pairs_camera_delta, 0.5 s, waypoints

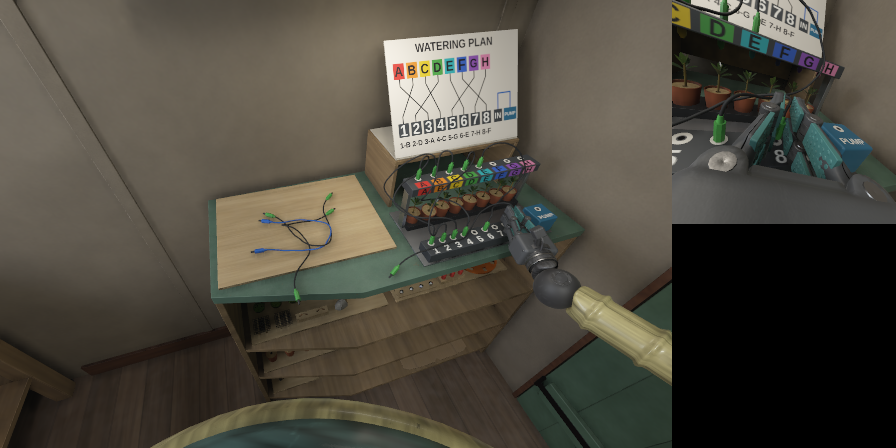R 482 -21 826, -1 -70 71, 100 -1 1, 10. Base. Camera 1519, 0 -72 -70

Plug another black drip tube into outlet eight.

position x=-1 y=+8 z=+5 rotation rx=-0.4 ry=-0.1 rz=+0.0 grip=-10 | base forward=+0 left=+0 turn_left=+0.0
